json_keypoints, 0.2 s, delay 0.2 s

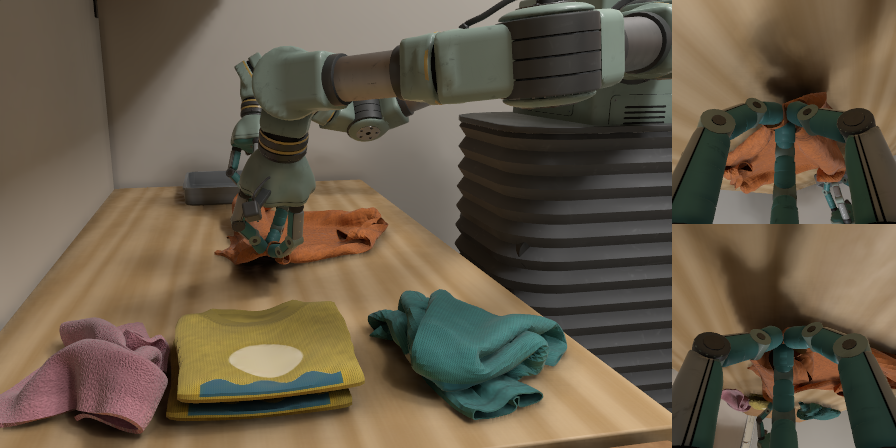R 599 -191 56, 8 41 -91, -92 39 9, 2, tips 0 -10 144, 8 4 143, -8 4 143. L 592 178 54, 9 -40 -91, 99 11 5, 2, tips 0 10 144, 8 -4 143, -8 -3 143. Base. Camera 643 1003 289, -16 -96 -24, -99 17 0
{"right": {"points": [589.1, -239.8, 165.3, 608.8, -195.2, 55.1, 588.5, -186.6, 57.1], "thumb": [0.0, -10.0, 143.5], "index": [7.7, 4.0, 142.8], "middle": [-7.5, 3.8, 142.9]}, "left": {"points": [580.9, 226.5, 163.6, 603.4, 179.5, 54.9, 581.2, 177.0, 53.7], "thumb": [0.0, 10.4, 144.0], "index": [7.9, -3.6, 142.9], "middle": [-7.8, -3.2, 142.7]}, "base": [0.0, 0.0, 0.000]}

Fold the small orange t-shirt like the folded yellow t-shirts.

{"right": {"points": [590.3, -245.3, 160.1, 615.6, -203.2, 49.2, 583.9, -189.7, 52.5], "thumb": [0.0, 8.7, 131.6], "index": [-16.0, -9.8, 123.9], "middle": [16.3, -9.0, 123.9]}, "left": {"points": [581.8, 230.7, 158.2, 603.1, 183.7, 49.4, 583.3, 181.5, 48.3], "thumb": [0.0, -3.5, 135.9], "index": [-9.0, 4.6, 131.4], "middle": [9.2, 4.9, 131.5]}}
